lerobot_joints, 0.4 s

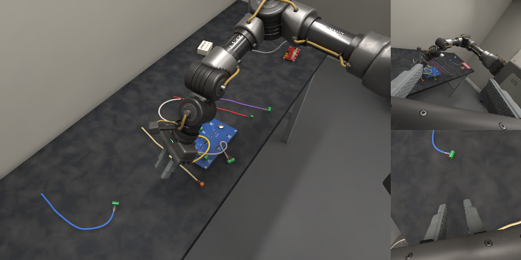R joints 93 61 -117 103 -40 -14 -72, 574 -402 91, 45 15 -88, 31 -95 0, 28. L joints 63 40 -27 107 -59 39 -85, 478 116 467, -17 -98 -7, -94 14 31, 110. Torso joints 755. Camera 617 120 832, -16 -65 -74, -98 19 4
{"right_j1.pos": 93.3, "right_j2.pos": 61.1, "right_j3.pos": -116.7, "right_j4.pos": 102.8, "right_j5.pos": -39.6, "right_j6.pos": -13.7, "right_j7.pos": -71.7, "right_grip.pos": 26, "left_j1.pos": 63.3, "left_j2.pos": 40.1, "left_j3.pos": -27.1, "left_j4.pos": 107.4, "left_j5.pos": -59.4, "left_j6.pos": 39.4, "left_j7.pos": -84.8, "left_grip.pos": 100, "t1.pos": 754.8}

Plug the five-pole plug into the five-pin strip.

{"right_j1.pos": 92.3, "right_j2.pos": 54.4, "right_j3.pos": -117.2, "right_j4.pos": 87.4, "right_j5.pos": -36.2, "right_j6.pos": 3.4, "right_j7.pos": -91.0, "right_grip.pos": 26, "left_j1.pos": 63.2, "left_j2.pos": 40.1, "left_j3.pos": -27.1, "left_j4.pos": 107.4, "left_j5.pos": -59.4, "left_j6.pos": 39.4, "left_j7.pos": -85.0, "left_grip.pos": 100, "t1.pos": 755.8}
